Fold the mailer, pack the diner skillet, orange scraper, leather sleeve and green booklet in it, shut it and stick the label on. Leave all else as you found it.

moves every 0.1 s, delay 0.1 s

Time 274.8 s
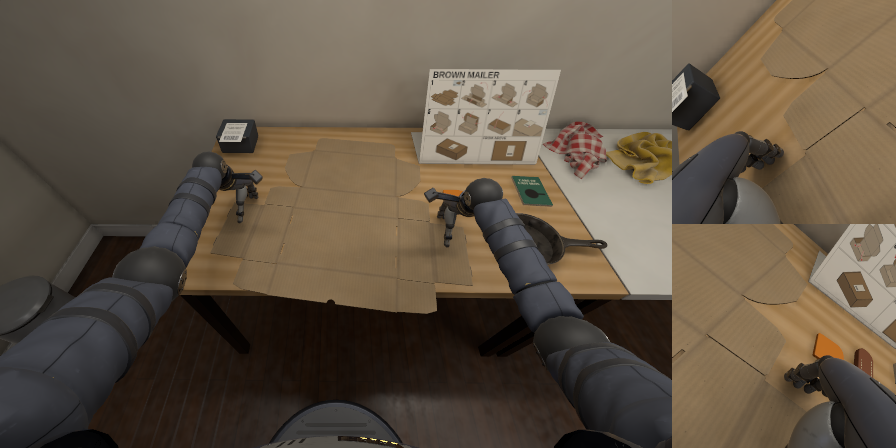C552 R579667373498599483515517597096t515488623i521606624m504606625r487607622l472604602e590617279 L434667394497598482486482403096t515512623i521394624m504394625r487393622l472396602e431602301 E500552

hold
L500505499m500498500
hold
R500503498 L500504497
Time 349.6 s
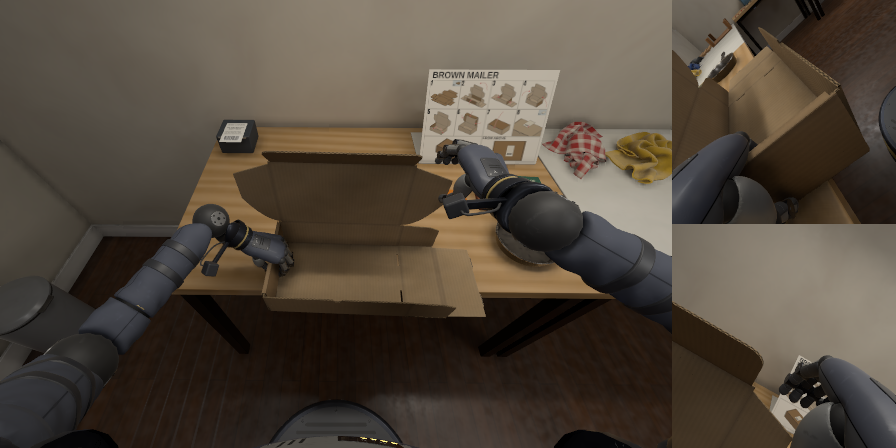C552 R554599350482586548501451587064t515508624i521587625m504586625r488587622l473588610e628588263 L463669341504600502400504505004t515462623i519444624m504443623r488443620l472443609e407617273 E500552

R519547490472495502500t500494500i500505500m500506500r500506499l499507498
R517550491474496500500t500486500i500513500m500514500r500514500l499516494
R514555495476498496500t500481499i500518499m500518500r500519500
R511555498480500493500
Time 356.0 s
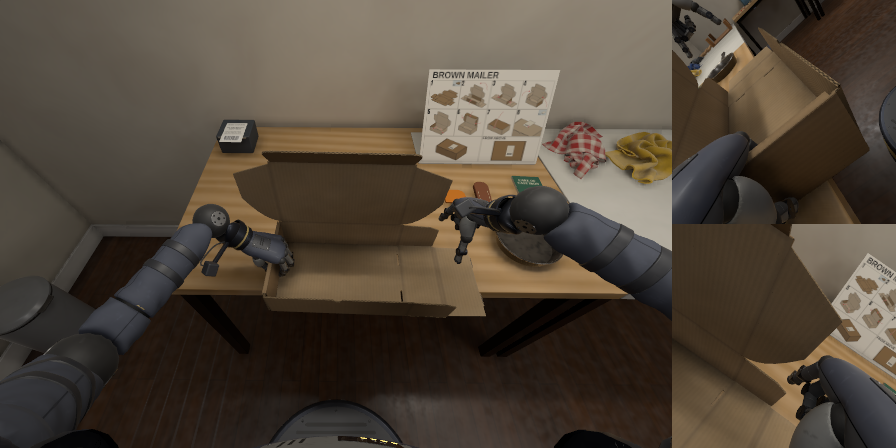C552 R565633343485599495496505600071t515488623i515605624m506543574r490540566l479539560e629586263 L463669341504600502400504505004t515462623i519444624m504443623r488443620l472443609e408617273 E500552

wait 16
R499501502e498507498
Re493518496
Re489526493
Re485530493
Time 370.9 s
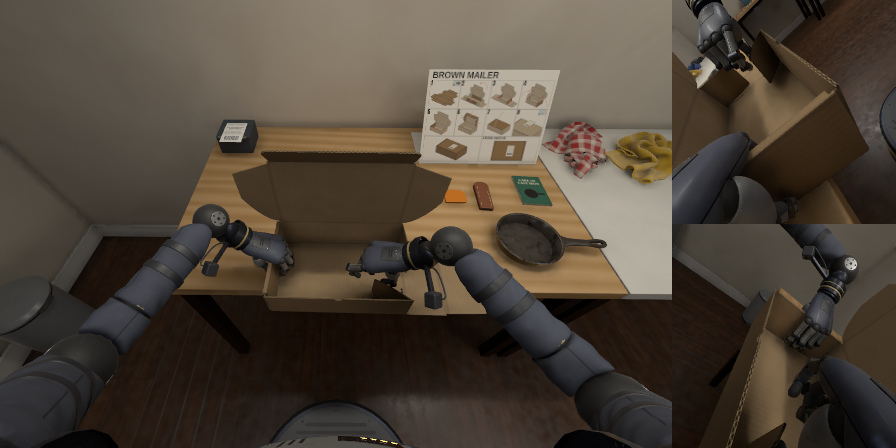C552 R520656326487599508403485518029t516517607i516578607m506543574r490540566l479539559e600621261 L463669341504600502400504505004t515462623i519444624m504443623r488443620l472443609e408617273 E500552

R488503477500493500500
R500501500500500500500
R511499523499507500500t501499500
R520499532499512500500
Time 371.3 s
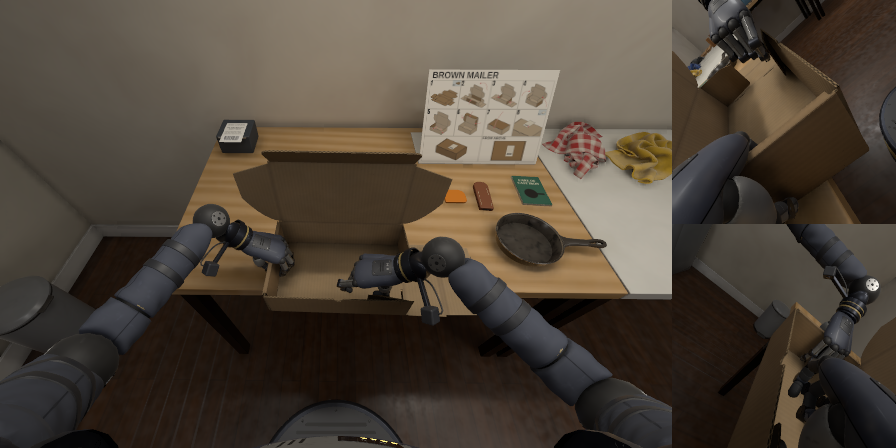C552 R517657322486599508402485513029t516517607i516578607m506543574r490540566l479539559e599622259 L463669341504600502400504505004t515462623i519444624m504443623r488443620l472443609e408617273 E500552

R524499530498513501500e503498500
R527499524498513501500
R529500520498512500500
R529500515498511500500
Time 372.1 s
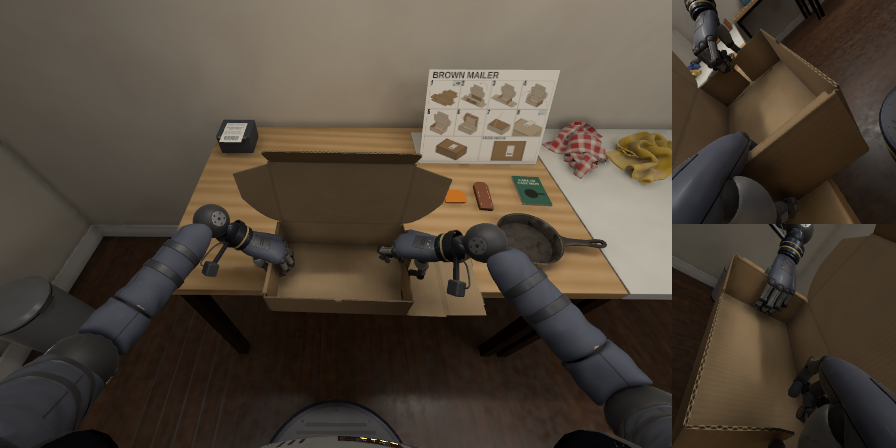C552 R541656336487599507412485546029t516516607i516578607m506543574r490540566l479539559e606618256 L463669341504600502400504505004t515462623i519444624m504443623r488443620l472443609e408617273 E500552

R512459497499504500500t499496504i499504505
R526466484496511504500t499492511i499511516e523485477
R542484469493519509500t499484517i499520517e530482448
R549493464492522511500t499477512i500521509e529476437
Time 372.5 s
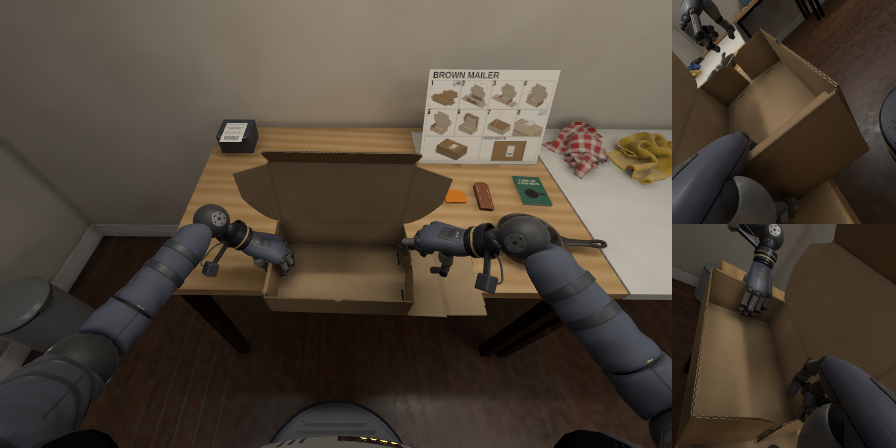C552 R551642330484599505421484559040t516510615i515587620m506543574r490540566l479539559e614613250 L464669340505600502400504505004t515462623i519444624m504443623r488443620l472443609e408617272 E500552

R548495465492522511500t500481505e522473436
R548498467492522512500i500506498e511476436
R548502468491522513500t500496499i500502499e498485437
R547510472492521516500
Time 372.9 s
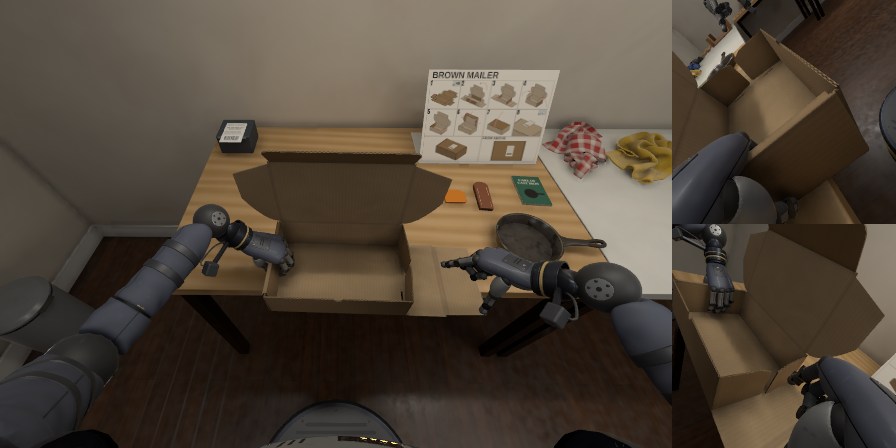C552 R571640315468595503448480583069t515489623i515603624m506543574r490540566l479539559e623602223 L463669341504600502400504505004t515462623i519444624m504443623r488443620l472443609e408617273 E500552

R546519477493521518500
R544529484495520521500
R540537489496519523500
R538542492496518524500
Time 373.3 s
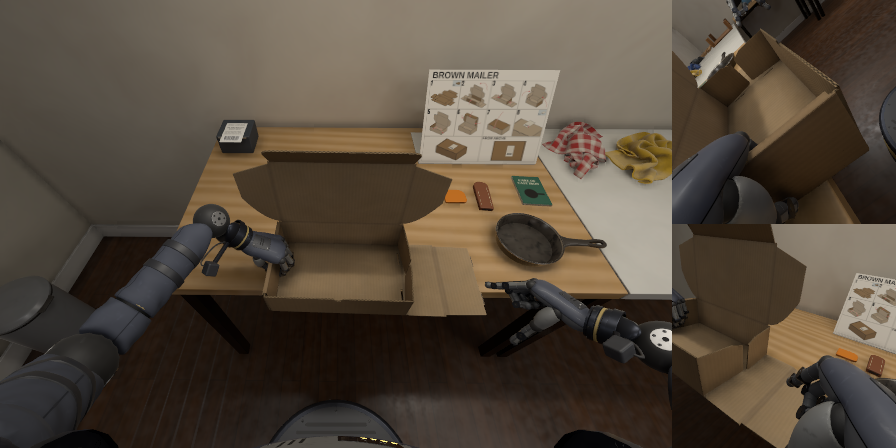C552 R590648306442581509482477596070t515488623i515601625m506543574r490540566l479539559e614604203 L463669341504600502400504505004t515462623i519444624m504443623r488443620l472443609e408617273 E500552

R536543493497517523500
R524529496498512515500
R508511499499505506500
R500502501
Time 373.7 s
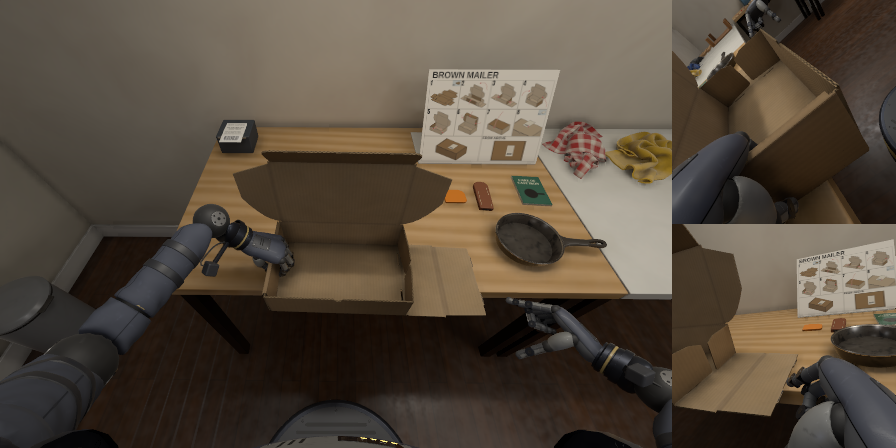C552 R601662303425563520509479597070t515488623i515601625m506543574r490540566l479539559e603615204 L463669341504600502400504505004t515462623i519444624m504443623r488443620l472443609e407617273 E500552

hold
hold
hold
R500500501
R500500500
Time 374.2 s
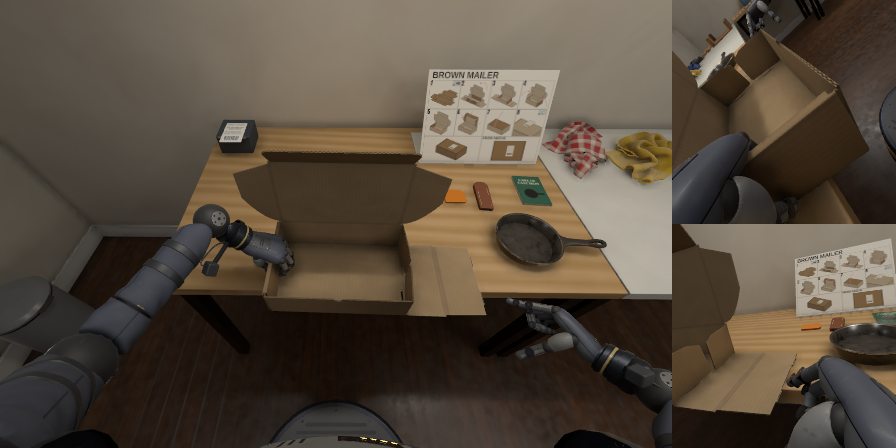C552 R601662303425563521509479597070t515488623i515601625m506543574r490540566l479539559e603615204 L463669341504600502400504505004t515462623i519444624m504443623r488443620l472443609e408617273 E500552

hold
R499500501
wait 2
Ri501504499m500500501
Ri502504499m500501508r500499503
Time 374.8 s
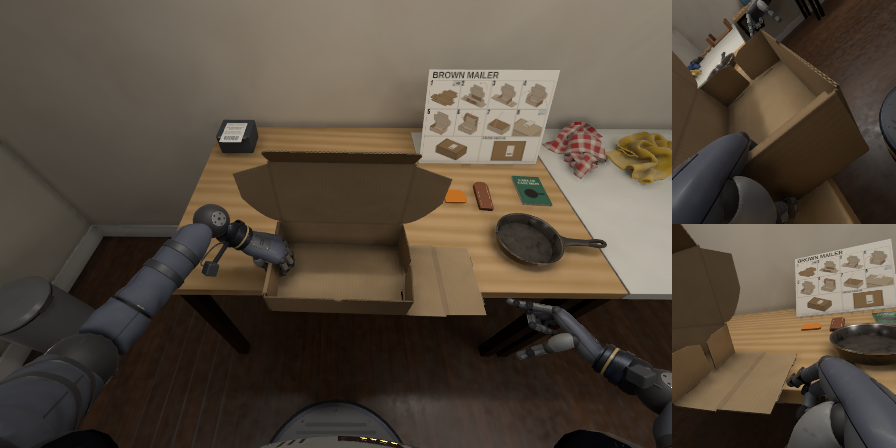C552 R601662303425563520509479597070t515488623i515601625m506543574r490540566l479539559e603615203 L463669341504600502400504505004t515462623i519444624m504443623r488443620l472443609e408617273 E500552

Ri504504499m499510530r500497518l502496509
Ri505502500m498538547r497518545l500505534
Rm498559540r496557551l496535547
Rm499552519r497562535l490563533
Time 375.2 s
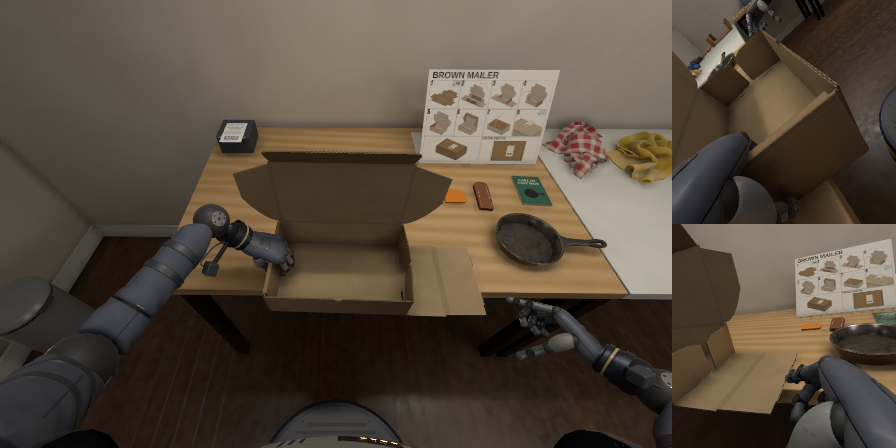C552 R601662303425563520509479597082t515488623i520605624m504565616r489545601l480537584e603615203 L463669341504600502400504505004t515462623i519444624m504443623r488443620l472443609e408617273 E500552

Rm500525502r500547509
Rm500509499r501520498l498529495
Rr501509498l501512494
R501508502500499503500l501507496
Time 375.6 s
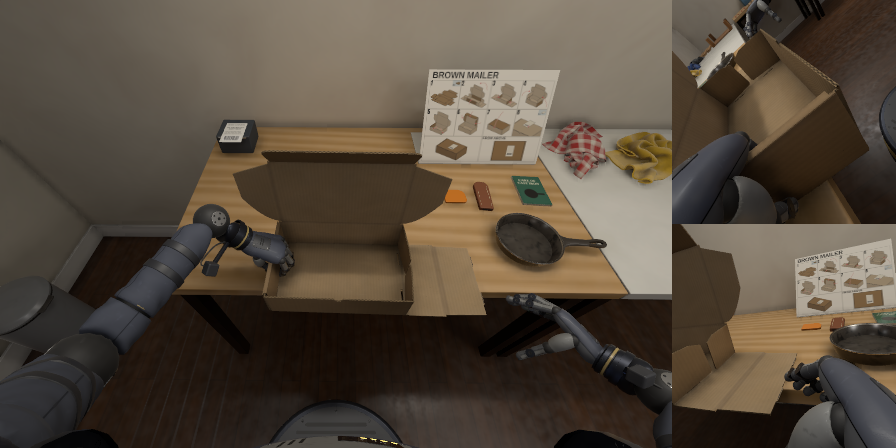C552 R601662303425563520509479597096t515488623i521606624m504604625r487604622l472598606e603615203 L463669341504600502400504505004t515462623i519444624m504443623r488443620l472443609e408617273 E500552

R503526504500497510500
R504540505501496515500
R503541504501498510500
R499537503500499504500
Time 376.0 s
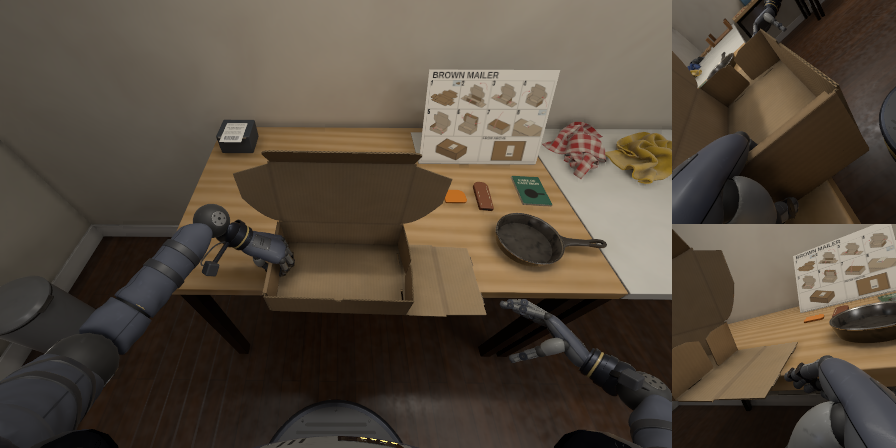C552 R602673303415550518508479597096t515488623i521606624m504606625r488607621l472602603e602620214 L463669341504600502400504505004t515462623i519444624m504443623r488443620l472443609e408617273 E500552

R490527501
R481517502
R473508502
R470501502
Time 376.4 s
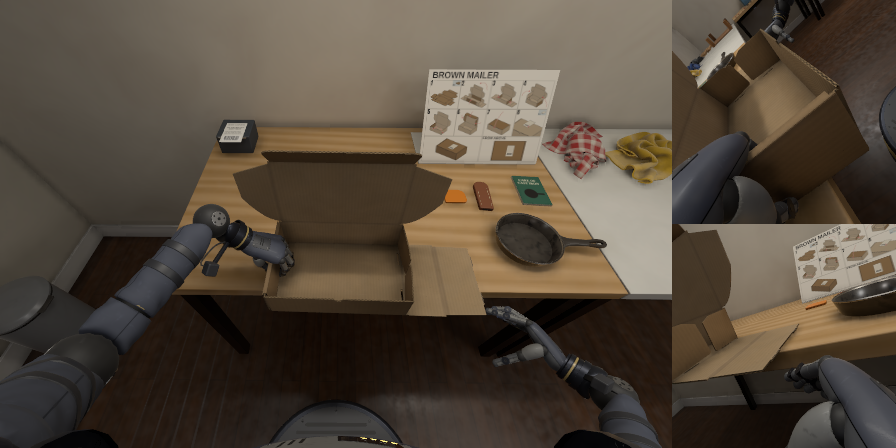C552 R597683304414548517508479597096t515488623i521606624m504606625r488607621l472602603e598625222 L463669341504600502400504505004t515462623i519444624m504443623r488443620l472443609e407617273 E500552

R477492501500501498500e492499480
R486484501500501497500e499495478
R493475501500500495500
R497467502501500493500
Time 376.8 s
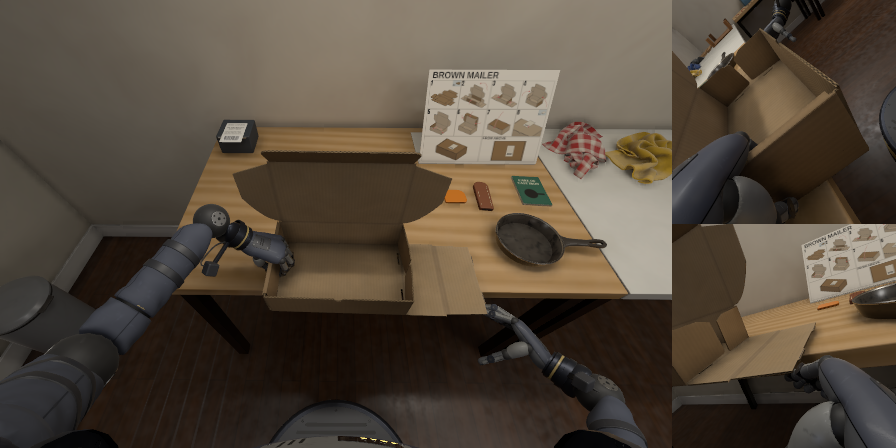C552 R588679304416551518508479597096t515488623i521606624m504606625r488607621l472602603e594624214 L463669341504600502400504505004t515462623i519444624m504443623r488443620l472443609e408617273 E500552

R496461502501499491500
R493458502502496488500
R488453504503490484500i501500500
R482451507504484482500t500501500i501498501m500499500r500498500l500501499
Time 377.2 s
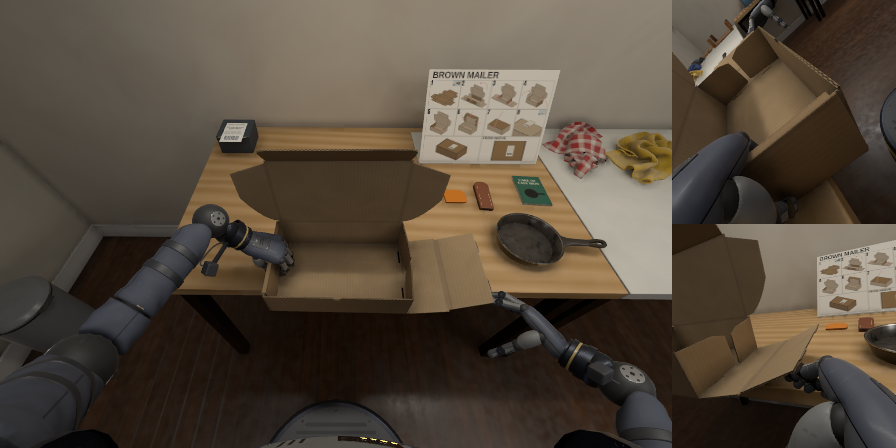C552 R586659305427567514496475597096t515488623i520606624m504606625r488607621l472602603e602615202 L463669341505600502400505505004t515462623i519444624m504443623r488443620l472443609e408617273 E500552

R476455510505480482500t500502501e537475510
R473460513505478482500t500504501i500496501m500496500r500495500l499499500
R471464516505478482500t500508502i500496501m500499500
R469468519506478483500t500511503i500495502m500498501
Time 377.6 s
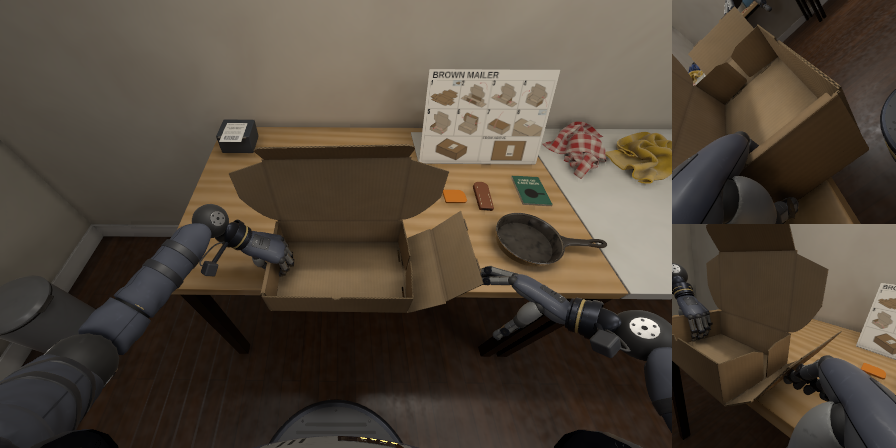C552 R577643308444583501464474590096t515491624i520601626m504603625r488603622l473599605e614607207 L463669341505600501400505505004t515462623i519444624m504443623r488443620l472443609e408617273 E500552

R465475522507477484500t500501500i501501499m500498500
R461482524508477485500t500500499i501500499m500495500r500497500l500501500
R460486525508477485500i501502499
R462489526508477485500i501504498e494508564
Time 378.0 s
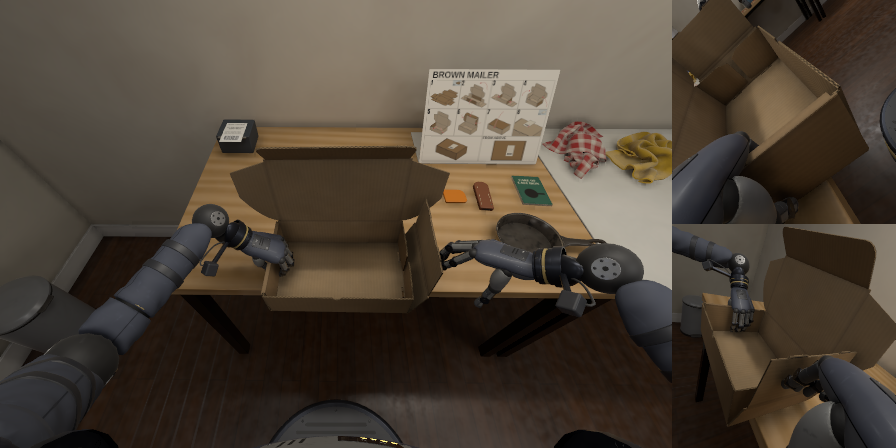C552 R562633317467594495430479568086t515496625i520594627m504600625r488600621l472598606e625601228 L463669341505600501400505505004t515462623i519444624m504443623r488443620l472443609e407617273 E500552

R466495527507476486500e482514562
R469503527506475488500t500502500m500496500r500497500l500498501
R472510527505474489500i500506498
R475517527505474491500t500506501i500509498m500499500
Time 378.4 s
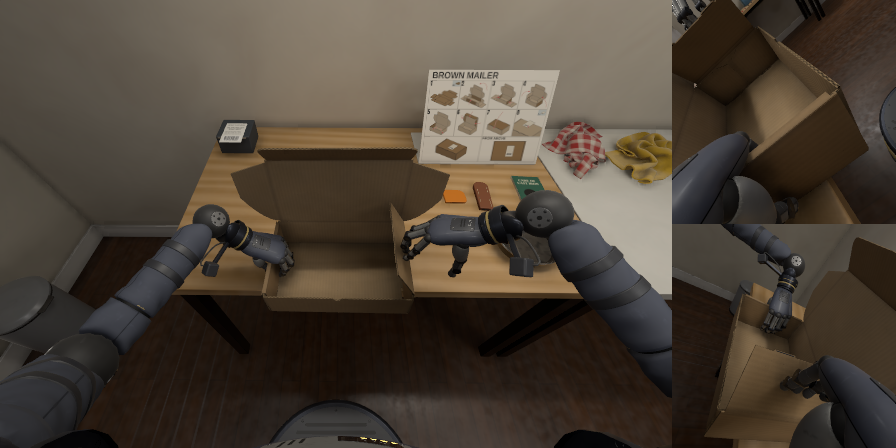C552 R549633328489599497407491535083t515497624i521592628m504597625r488597621l472598606e619605256 L463670341504600501400504505004t515462623i519444624m504443623r488443620l472443609e408617273 E500552

R478522526504477493500t500519501i500501500m500497500r500498500l500499501
R481526521503482495500t501533499i499492501m500493500
R487528512502490497500t502538495i499484502m500489500r500498500l500499501
R492529505t502525494i499485499m500489499r499495500l500497501
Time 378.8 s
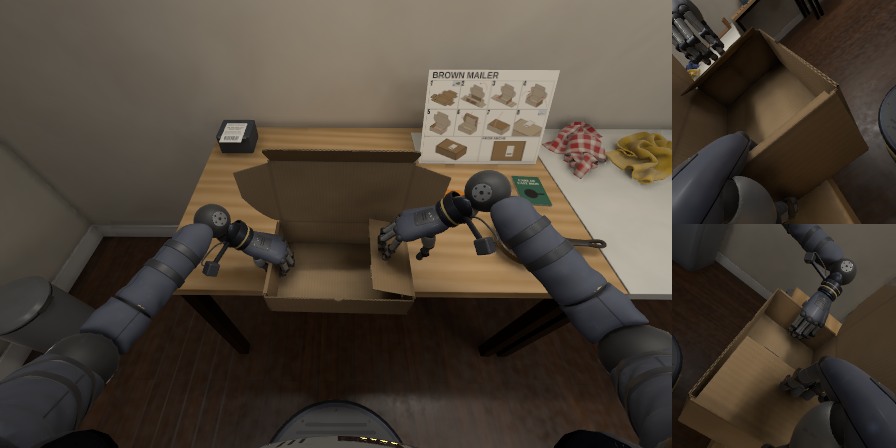C552 R540642337499600500400499504054t516522625i521590628m504591625r488595621l473595607e607609274 L463670341503600502400503505004t515462623i519444624m504443623r488443620l472444609e408617273 E500552

R496527502500500500500t499476501i500504496m500501500
R499523501t498464503i501510495r500497500
R500524500500500501500t497456503i501510497
R505530500t496463502i500494500m500494500r500492500l500492501
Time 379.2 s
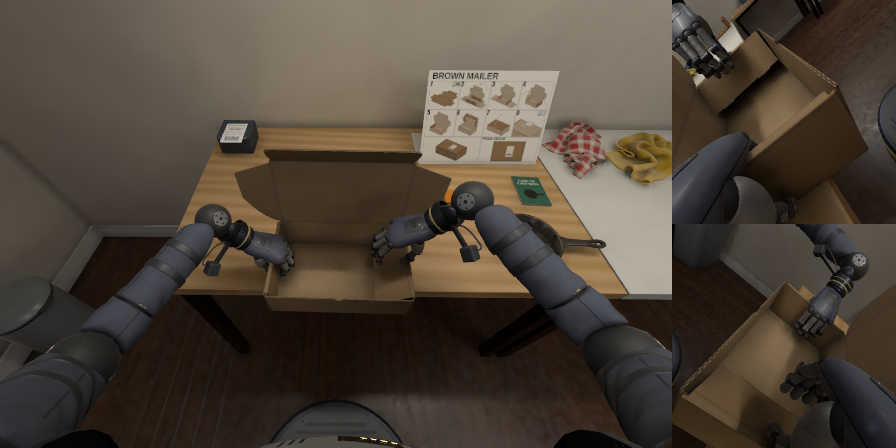C552 R538649338498600502400498503045t518530621i521590624m504589625r488591621l473592608e604612275 L464670341503600502400503505004t514462623i519444624m504443623r488443620l472444609e409617274 E500552

R508533500497501498500t495462501
R511533501496501496500t495461501
R515530502496501496500t497456500l500499500 L499510500
R517533501495501496500t498477502i500495500m500495500r500495500l500495500
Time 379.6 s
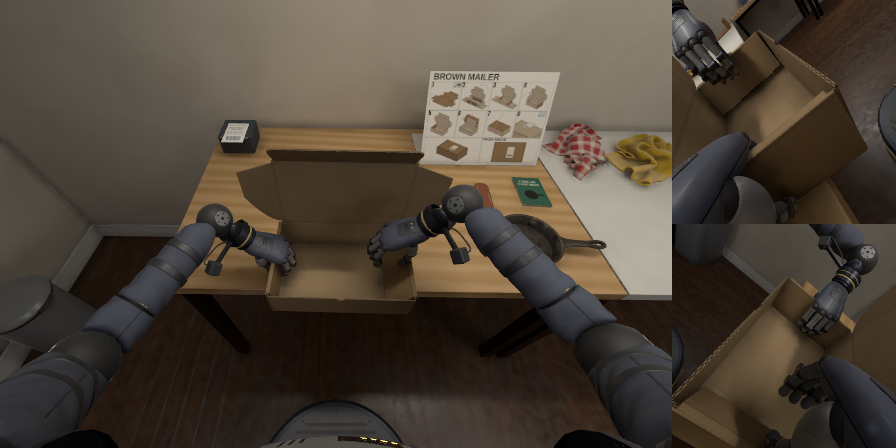C552 R536652339503600500400503503041t516527623i521582625m504583625r487583621l473584609e603612277 L465670342504600502400503505004t514462623i519444624m504443623r488443620l472444609e410617275 E500552

R519536501494501496500t499486501l500494500
R504504505499500501500t499484500i500502500m500502500r500502500l500503500 L504503505499500501500 B500500500
R502503504500500504500t498478501m500504500r500504500
Rt499476500l500505500 L502503503
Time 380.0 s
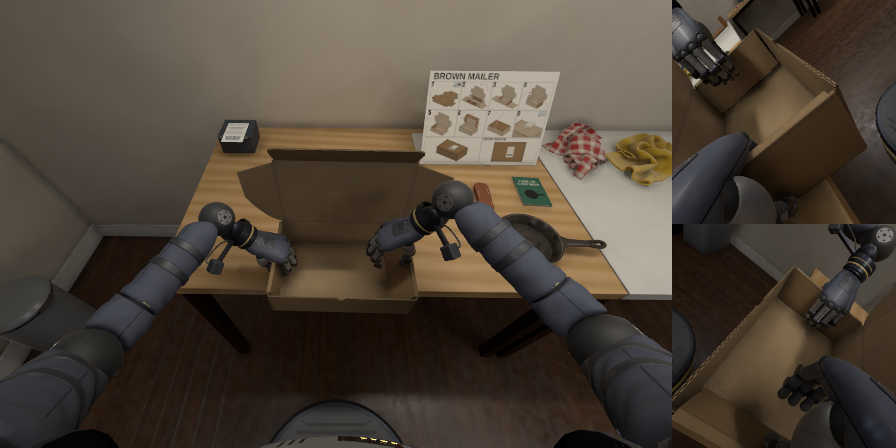C552 R535652338510600499401510503044t516521624i521580625m504581625r487581621l472583609e600611279 L465669341501600501400501506004t515461623i519443624m504443623r488443620l472444609e409617274 E500552

Rt499480500
Rt499480499
R503502500500500501500t500480499 L496503499
Rt501480499 L496503500
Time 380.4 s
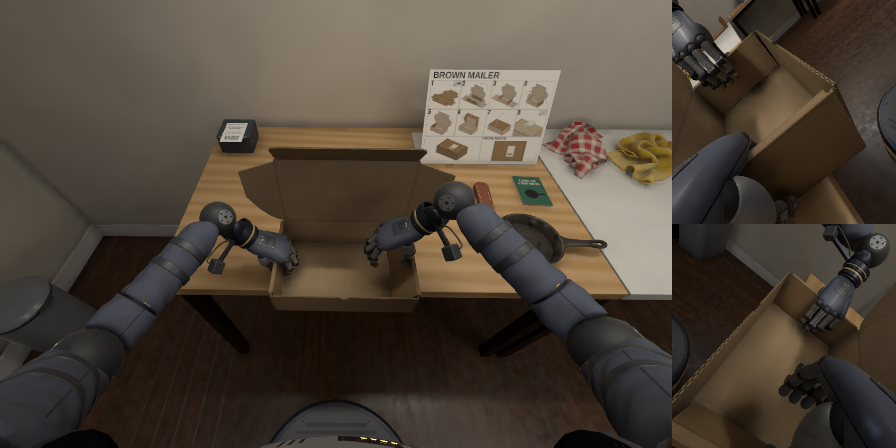C552 R535653338507600499400507503053t514515624i521583625m504583625r487583621l472586609e600612277 L466669341502600501400502506004t515461623i519442625m504442624r488442620l472443609e410617274 E500552

R505502500500500499500t500488500l500499500
R503505500500500490500t500497501i500498500m500499500 L496503500
R500507500500500479500t501505500i500494500m500497500 Lt504471485i501519492m501508497r500503499
R498508499501499474500t500495500i501500500m500499500
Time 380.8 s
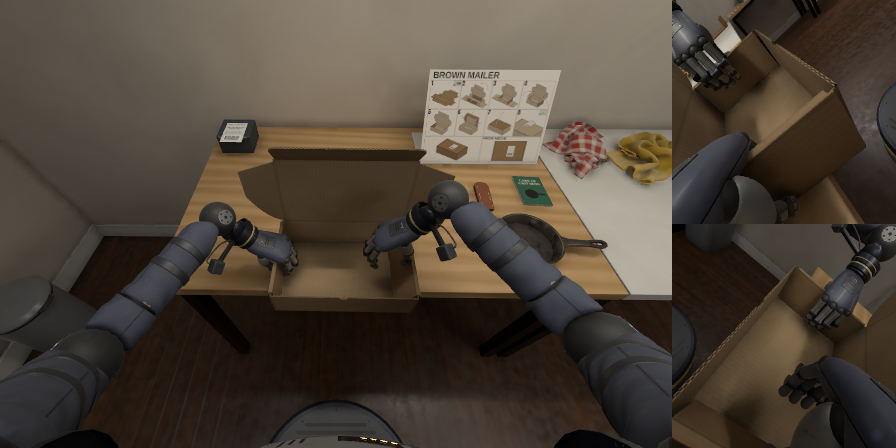C552 R534654338517599499401517502051t515516624i521582625m504582625r487583621l472585609e598611279 L465669341502600501400502506004t515461623i520442625m504442624r488442620l472443609e409617274 E500552

R497507499501499473500t500490500i500504500m500503500r500502500l500502500
R500498498502499475500t500477500i500514500m500512500r500510500l500507499
R505489498502499478500t500473499r500510500l501508499
R513491498501499486500t500473498
